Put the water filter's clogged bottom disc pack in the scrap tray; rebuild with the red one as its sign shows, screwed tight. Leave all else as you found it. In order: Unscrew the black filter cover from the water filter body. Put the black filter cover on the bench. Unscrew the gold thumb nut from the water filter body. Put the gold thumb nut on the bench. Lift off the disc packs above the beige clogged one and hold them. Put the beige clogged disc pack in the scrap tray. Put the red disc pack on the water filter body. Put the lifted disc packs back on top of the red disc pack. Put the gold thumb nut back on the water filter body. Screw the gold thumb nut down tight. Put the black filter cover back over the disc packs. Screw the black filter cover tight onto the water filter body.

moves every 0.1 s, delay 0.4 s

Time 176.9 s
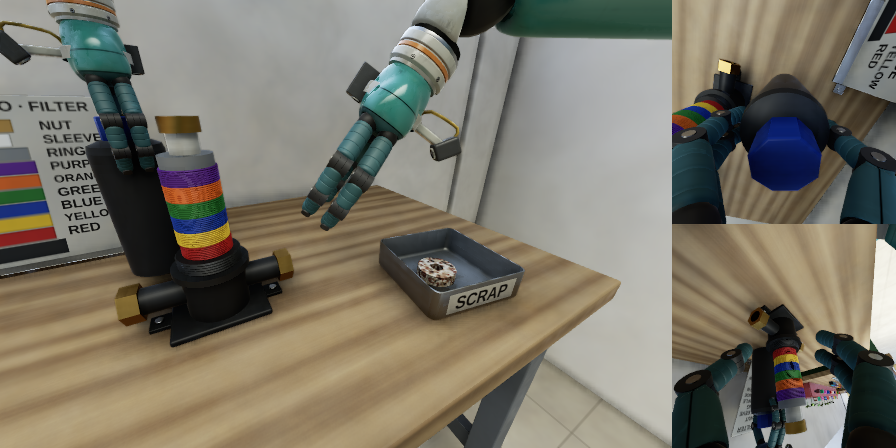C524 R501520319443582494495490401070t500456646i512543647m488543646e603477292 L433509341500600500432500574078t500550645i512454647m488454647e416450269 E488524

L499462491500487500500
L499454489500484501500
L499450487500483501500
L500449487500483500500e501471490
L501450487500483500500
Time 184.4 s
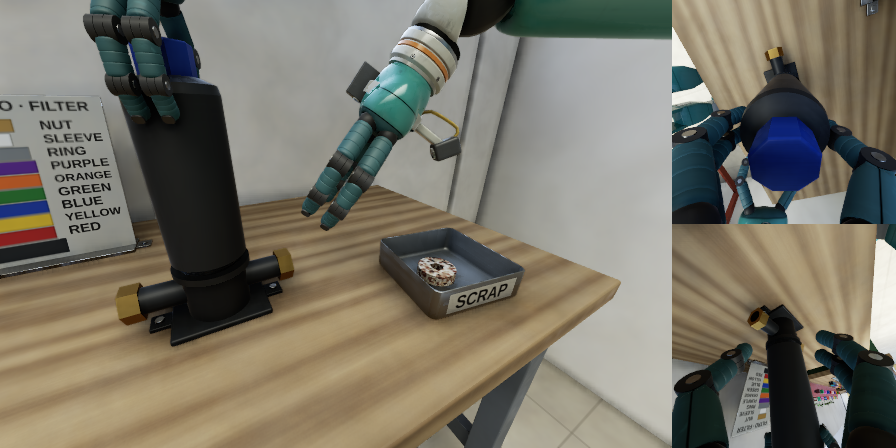C524 R501519319443582494495490401070t500456646i512543647m488543646e603477292 L464494321500600500507500600078t500550645i512454647m488454647e419428262 E488524

L501502501499555500500
L501502500500554500500e498507502
L501502500500555499500
L501502500500555499500
L501502500500554500500
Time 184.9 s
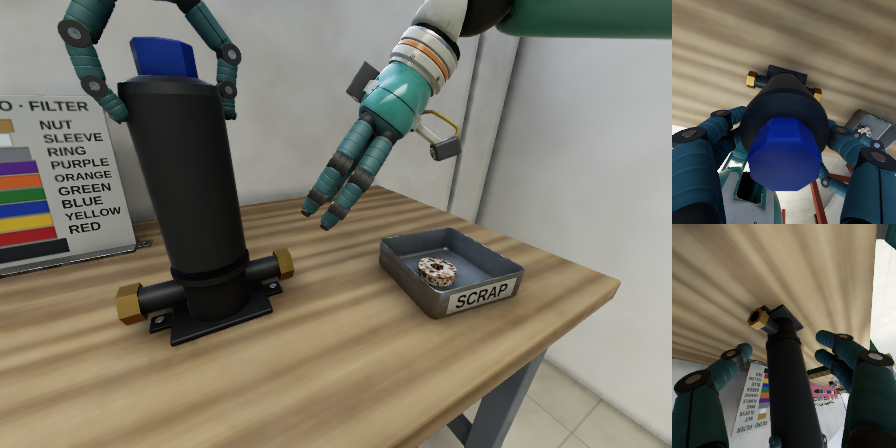C524 R501519319443582494495490401070t500456646i512543647m488543646e603477292 L464494321500600500589500545078t500550645i512454647m488454647e417433264 E488524

L501502500499555500500e499506502
L501502500499555500500
L501502500499554499500
L501502500499555499500
L501502500500555499500
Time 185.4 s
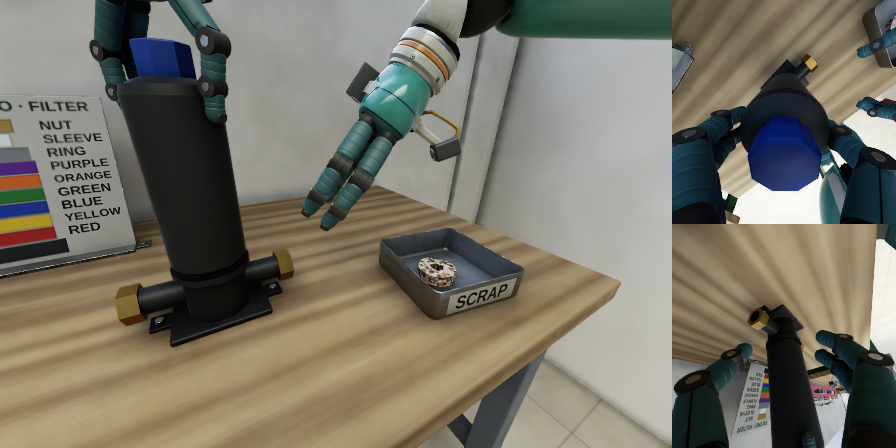C524 R501520319443582494495490401070t500456646i512543647m488543646e603477292 L464494321499600501585501447078t500550645i512454647m488454647e415437265 E488524

L501502500499555499500e499506501
L501502499499553500500
L501502499499545500500
L501502500499533500500
L501502500499518500500
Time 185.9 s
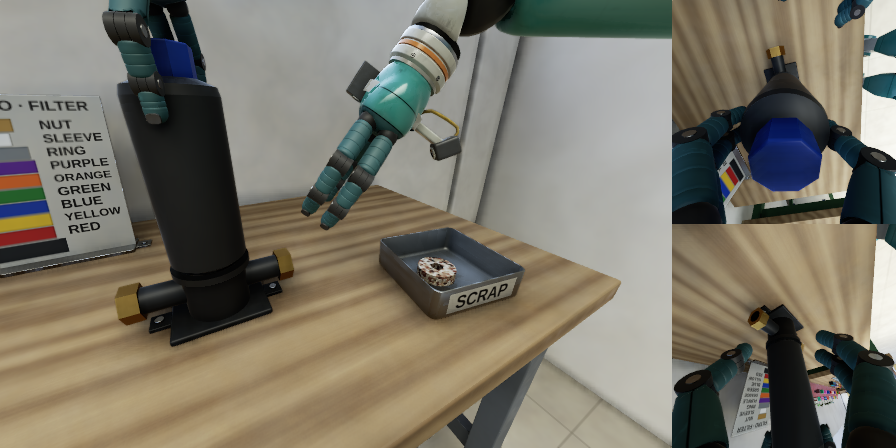C524 R501519319443582494495490401070t500456646i512543647m488543646e603476292 L464494321500600501499501400078t500550645i512454647m488454647e414441265 E488524

L501502499499506500500
hold
hold
Lt500486500i500511500m500511500
L501502500499499500500t500499500i500500501m500500501
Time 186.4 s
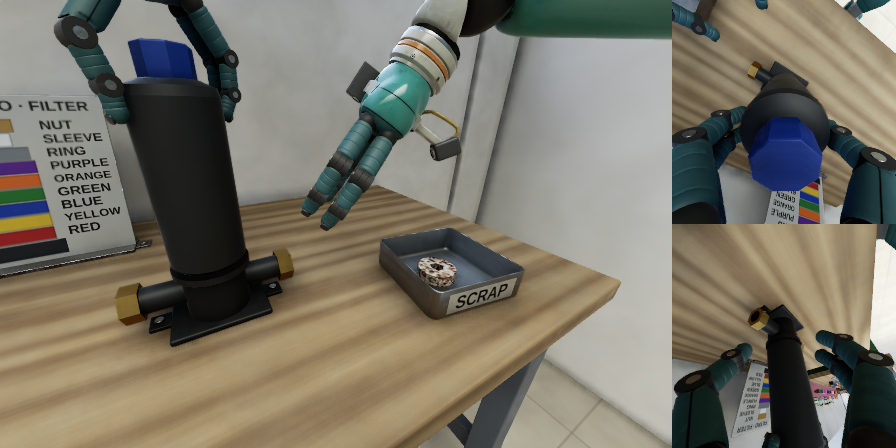C524 R501519319443582494495490401070t500456646i512543647m488543646e603477292 L464494321500600501441501419078t500550645i512454647m488454647e414443266 E488524

L501502499499498500500t500501500i500498500m500498500
L500502499500498501500t500502500i500497500m500497500
L500502500500498501500t500503500i500497500m500497500
L500501500500496500500t500507500i500492500m500492500
L500500500500486500500t500507500i500492500m500491500
L500500500500474500500t500504500m500493500
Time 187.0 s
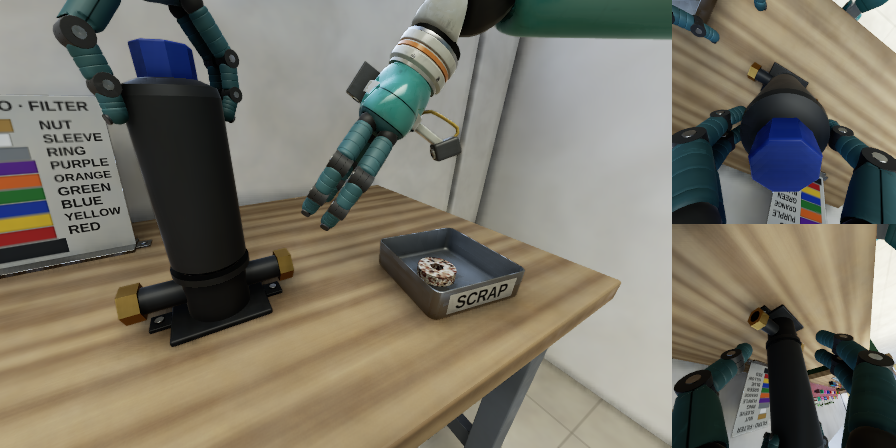C524 R501520319443582494495490401070t500456646i512543647m488543646e603477292 L464494321500600501442501418083t500552645i512451647m488452647e414443266 E488524

L501500500500461500500
L500499500500451500500e502491498
L500499500500447500500
L500499500500446500500
L500501500500445500500
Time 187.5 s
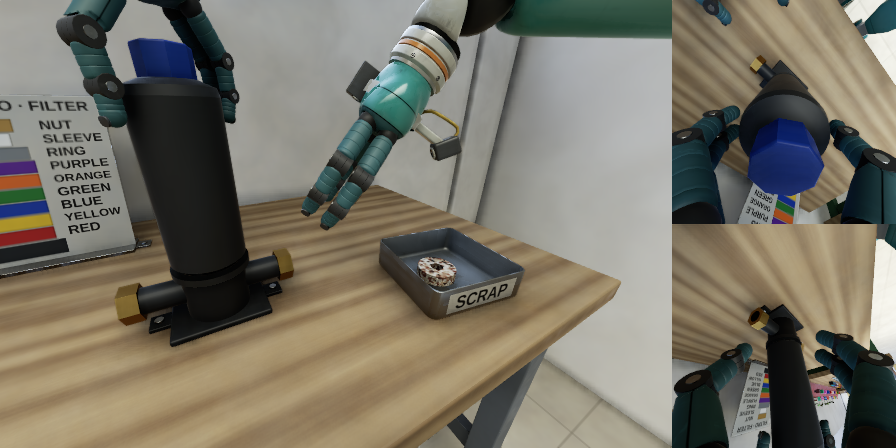C524 R501519319443582494495490401070t500456646i512543647m488543646e603476292 L464495321500600501477501403098t500559646i512443647m488443647e414442266 E488524

L500500500500446501500
L500499500500446501500e503490498
L500499500500446500500
L500499500500446500500
L500499500500446500500
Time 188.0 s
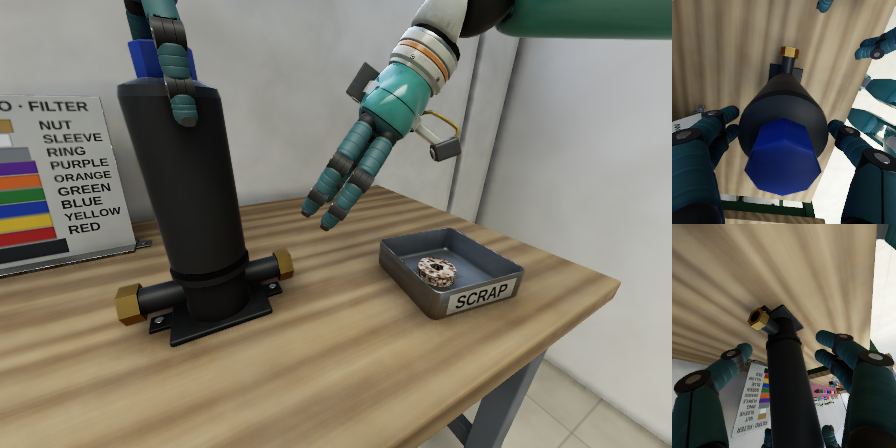C524 R501520319443582494495490401070t500456646i512543647m488543646e603477292 L464494321500600500571500430098t500558645i512443647m488443647e415438265 E488524

L500500500500446501500
L500500500500446501500e504490497
L500500500500446500500
L500499500500446500500
L500500500500446501500
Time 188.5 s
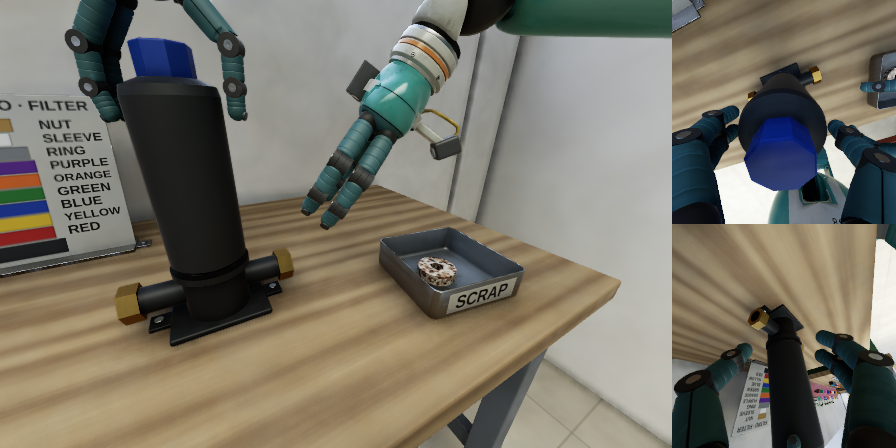C524 R501519319443582494495490401070t500456646i512543647m488543646e603476292 L464494321500600500597500525098t500558645i512443647m488443647e417434264 E488524

L500500500500446501500e505489497
L500500500500446500500
L500499500500446500500
L500499499500446501500
L500500500500446501500
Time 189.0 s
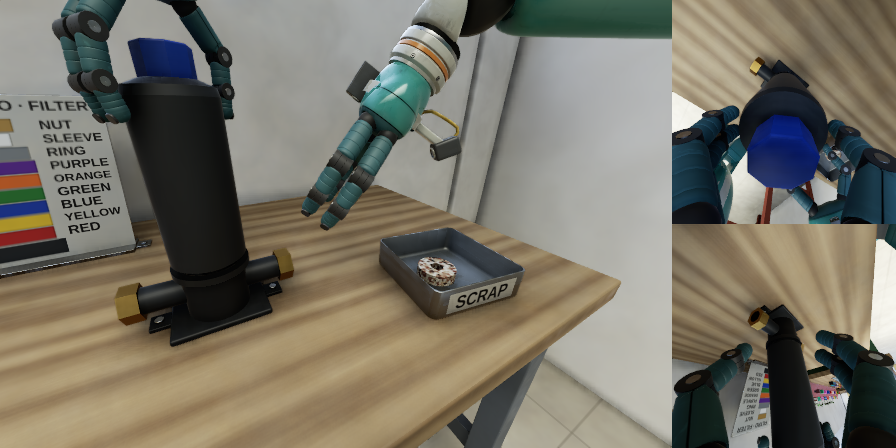C524 R501519319443582494495490401070t500456646i512543647m488543646e603476292 L464494321500600500528500596098t500558645i512443647m488443647e419428263 E488524

L500500500500446501500e508488496
L500499500500446500500
L501499500501446500500
L500500500500447501500t500494500i500503500m500503500
L500499500500457500500t500493500i500504500
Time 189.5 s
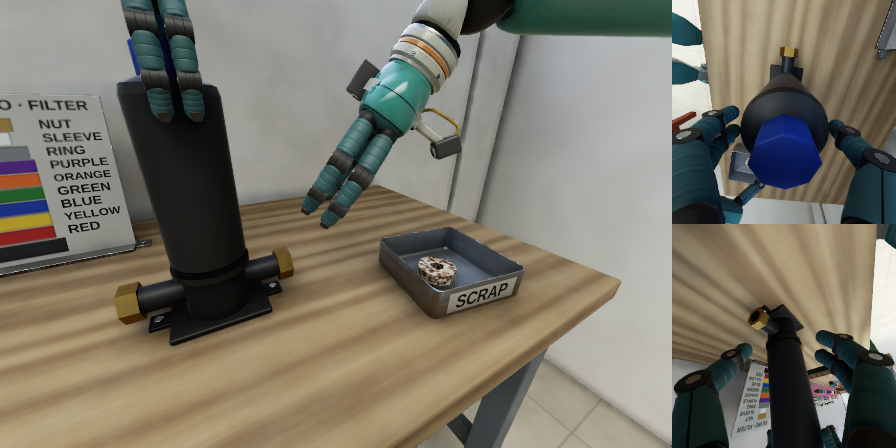C524 R501519319443582494495490401070t500456646i512543647m488543646e603476292 L464493321500600500432500573098t500558645i512443647m488443647e422423261 E488524

L500499500500470500500i500504500m500504500
L500500500500483500500t500498500i500504500m500504500
Li500504500
L500500500500498500500t500499500i500504500m500504500
Lt500498500i500504500m500504500
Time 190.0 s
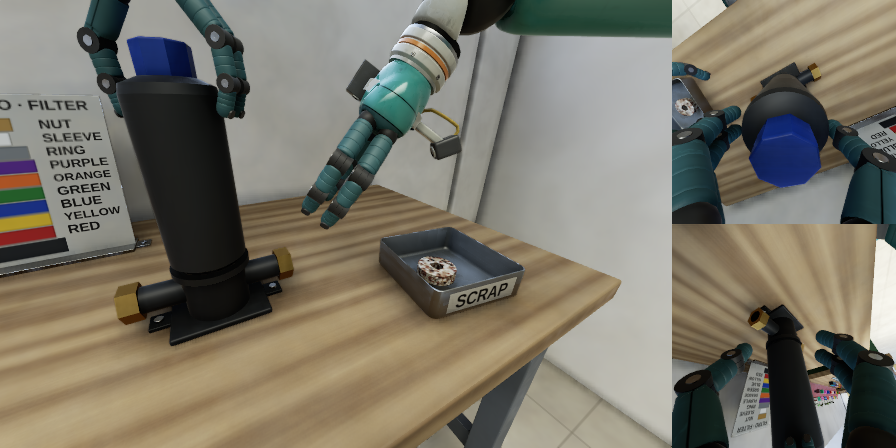C524 R501519319443582494495490401070t500456646i512543647m488543646e603476292 L464493321500600500400500497089t500553645i512446647m488445647e426418259 E488524

L500500499500499500500t500497500i500505500m500504500
L500500500500501500500t500501500i500505500m500504500
L500500500500512500500i500500499m500504500
L500500500500525500500i500499500m500504500
L500501500500539500500i500499500m500504500
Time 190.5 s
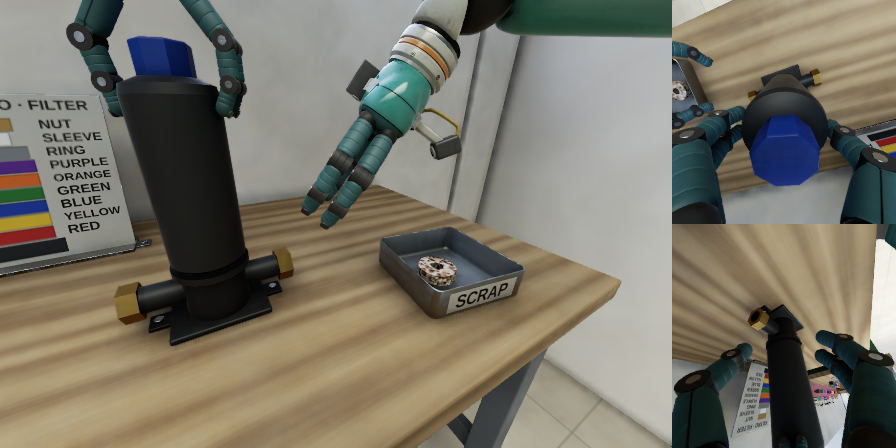C524 R501519319443582494495490401070t500456646i512543647m488543646e603476292 L464493321500600500401500490083t500552645i512452647m488451647e426418259 E488524

L500501500500550500500t500486500i500510500m500509500e494508502
L499501499499554500500t500472497i500521498m500519498
L499500500499555500500t500461493i500529496m500527496
L500500500500555499500t500463493m500528496
L500500500500554499500t500463493i500530496m500530495
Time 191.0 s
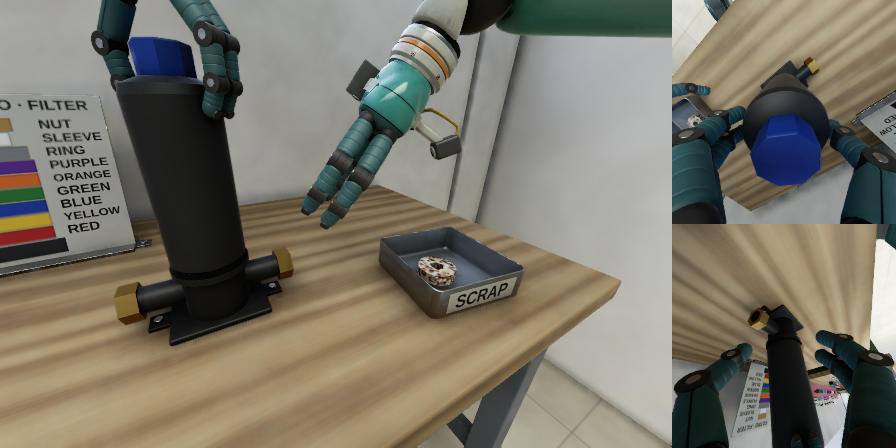C524 R501519319443582494495490401070t500456646i512543647m488543646e603476292 L465493321500600500410500544081t500552646i512452647m488454647e423421260 E488524

L500500500500554499500
L500500500500555500500e496507502
L500500500500555500500
L500500500499555500500
L500500501499554499500
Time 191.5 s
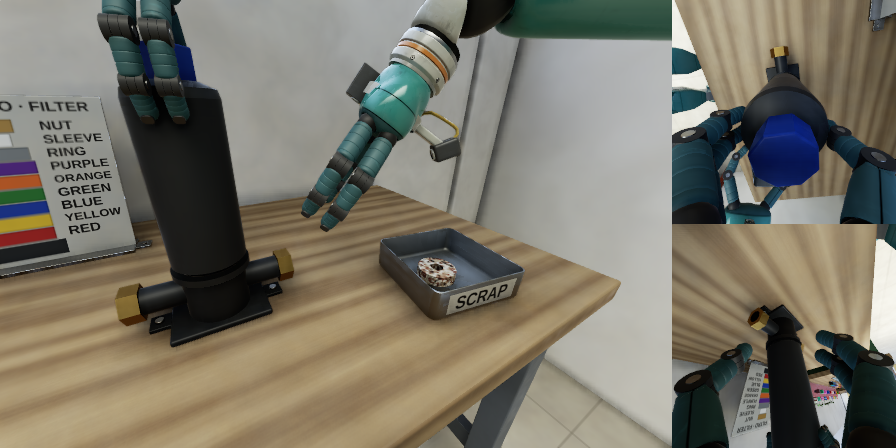C524 R501520319443582494495490401070t500456646i512543647m488543646e603477292 L464494321500600500492500600078t500549645i512453646m488454647e419427262 E488524

L501500501500555499500
L501500501500555500500e498506502
L501500501500554500500
L501500501500554499500
L501500501499555499500
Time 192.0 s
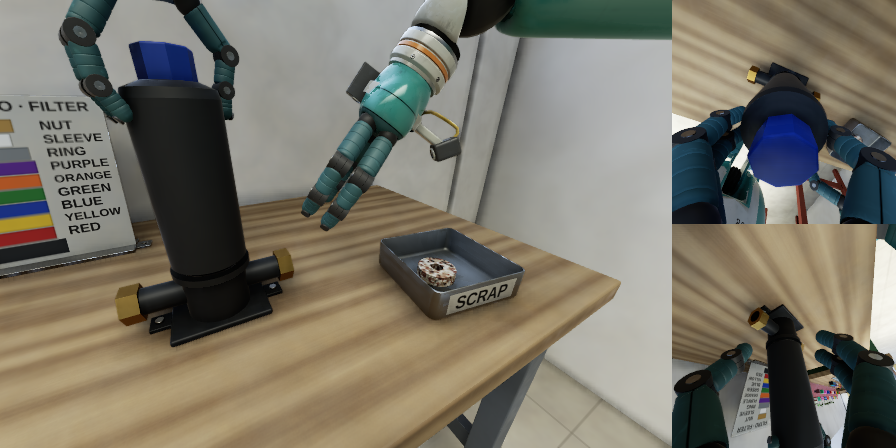C524 R501520319443582494495490401070t500456646i512543647m488543646e603477292 L464494321500600500583500556078t500549645i512453646m488454647e417432263 E488524

L502500501500555500500
L502500501500555499500e499505501
L502500501500555499500
L502500500500555499500
L502500500499554499500
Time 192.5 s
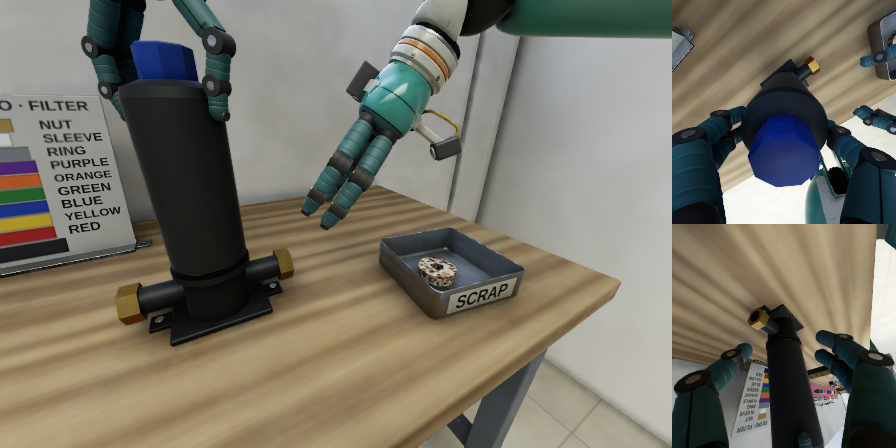C524 R501519319443582494495490401070t500456646i512543647m488543646e603476292 L464494321499600500590501457078t500549645i512453646m488454647e415437265 E488524

L502500500499554499500
L502500500499555499500
L502500500499553500500e501503502
L502500500499545500500
L502500499499533500500
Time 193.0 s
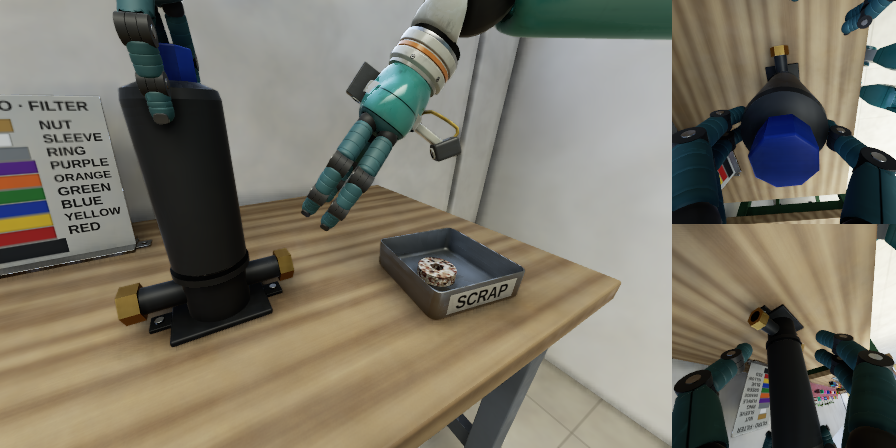C524 R501520319443582494495490401070t500456646i512543647m488543646e603477292 L464494321500600501509501400078t500549645i512453646m488454647e414441265 E488524

L501500499499518500500
L501500499499506500500
hold
hold
L501500499499499500500t500481499i500516499m500515499
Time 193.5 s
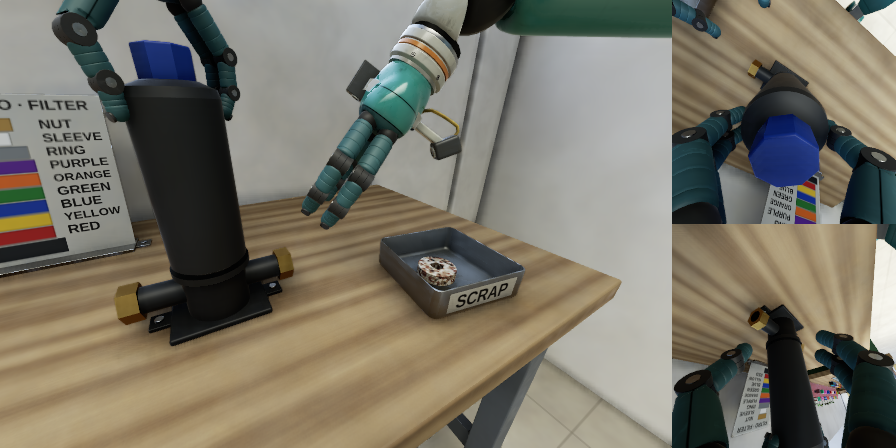C524 R501519319443582494495490401070t500456646i512543647m488543646e603476292 L464494321500600501442501419078t500549645i512453646m488454647e414442266 E488524

Lt500501500i500500501m500500501
L501500499499498500500t500501500i500499500m500499500
Lt500502500i500497500m500498500
L501500499500498501500t500503500i500497500m500497500
L501500500500496501500t500507500i500493500m500493500
L501500500500486500500t500508500i500492500m500490500
L500500500500474500500t500505500m500493500
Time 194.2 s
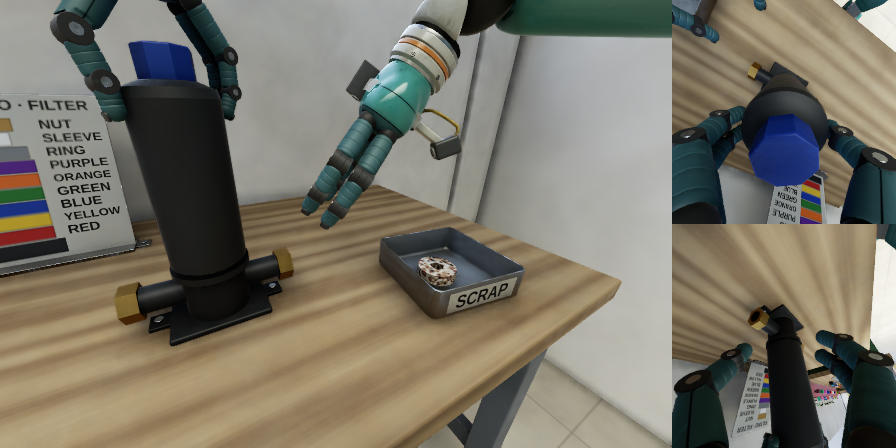C524 R501519319443582494495490401070t500456646i512543647m488543646e603476292 L464494321501600500442501418083t500552645i512451647m488452647e414442266 E488524

L499500500500462500500
L500500500500453500500i500499500
L500500500500448501500e503491498
L500500500500447501500
L500499500500447500500
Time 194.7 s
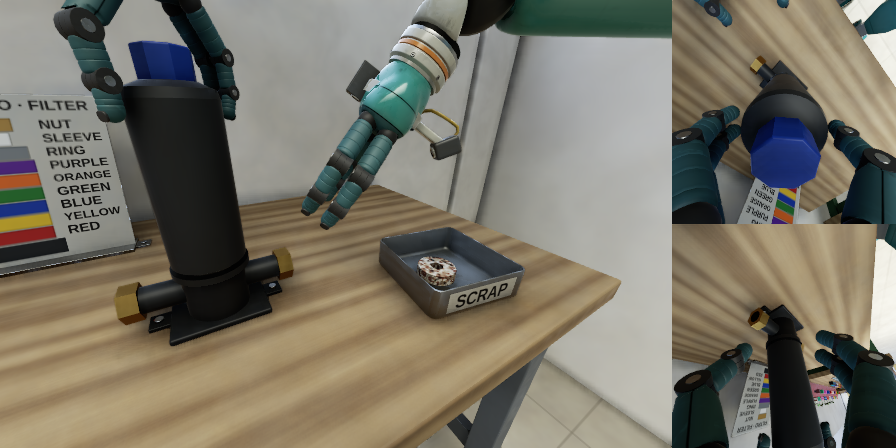C524 R501519319443582494495490401070t500456646i512543647m488543646e603476292 L464494321500600500477500403099t500559645i512443647m488443647e414441266 E488524

L500501500500447500500
L500500500500447500500
L500500500500448500500e502491498
L500500500500447501500
L500499500500447501500
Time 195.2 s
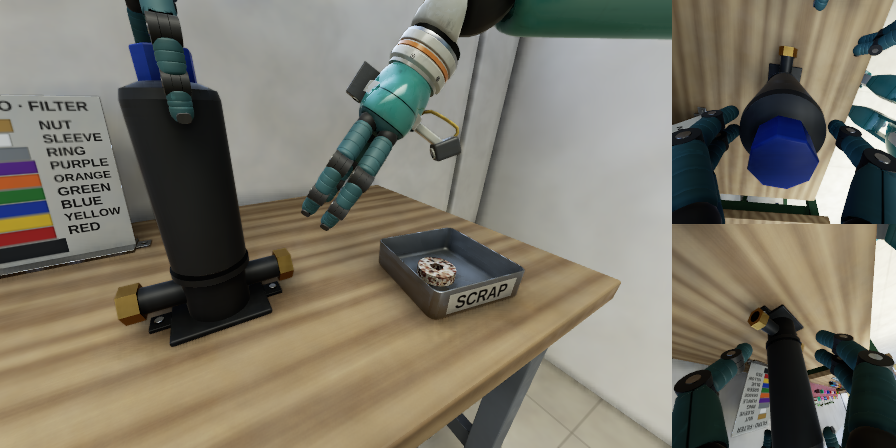C524 R501520319443582494495490401070t500456646i512543647m488543646e603477292 L464494321500600500569500428099t500559645i512443647m488443647e415438265 E488524

L500499500500447500500
L500500500500448500500
L500500500500447501500
L500500500500447501500e505489497
L500500500500448501500
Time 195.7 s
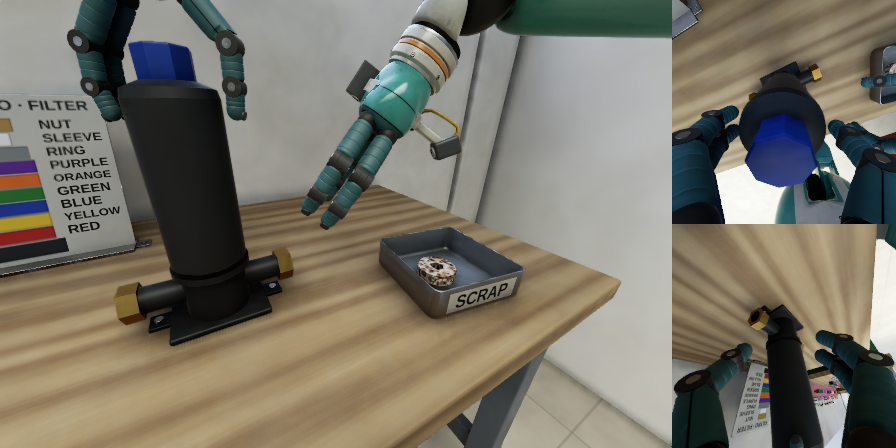C524 R501519319443582494495490401070t500456646i512543647m488543646e603476292 L464494321500600500598500520099t500559645i512443647m488443647e416434264 E488524

L500499500501447501500
L500501500500447500500
L500500500500448500500
L500500500500448501500
L500500499500447501500e507488496
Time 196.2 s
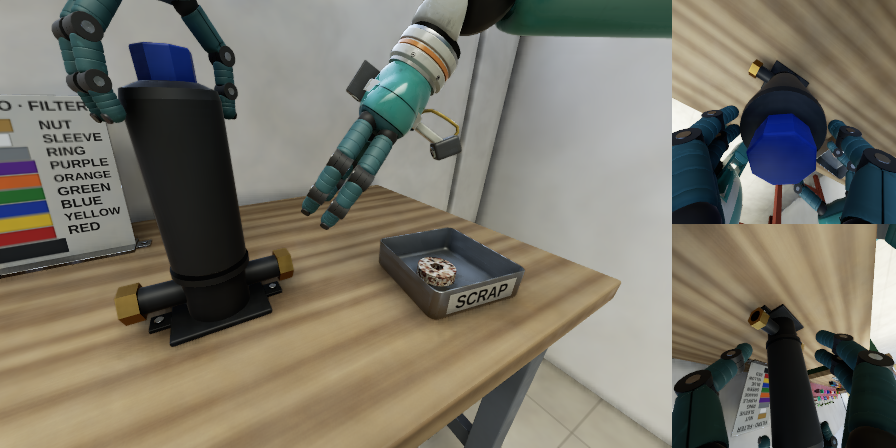C524 R501519319443582494495490401070t500456646i512543647m488543646e603477292 L464494321500600500536500593099t500559645i512443647m488443647e419429263 E488524

L500500500500447500500
L501499500500447500500
L500501500500447500500
L500500500500449501500t500495500i500503500m500503499
L500500500500459501500t500494500i500504500
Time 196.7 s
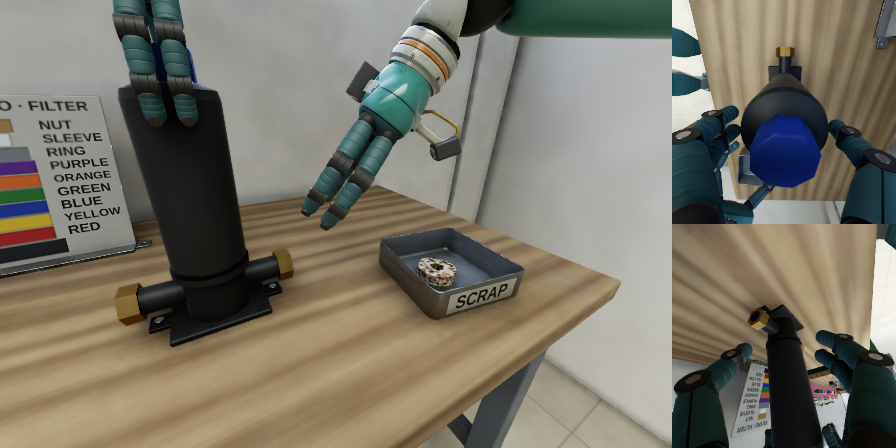C524 R501519319443582495495490401070t500456646i512543647m488543646e603477292 L464494321500600500440500580099t500559645i512443647m488443647e421424261 E488524

L500499500500471500500i500504500m500504500
L500500500500484500500i500504500m500505500
L500500500500494500500i500504500m500505500
L500500500500498500500t500498500i500505500m500505500
L500500500500498500500t500503500i500505500m500505500
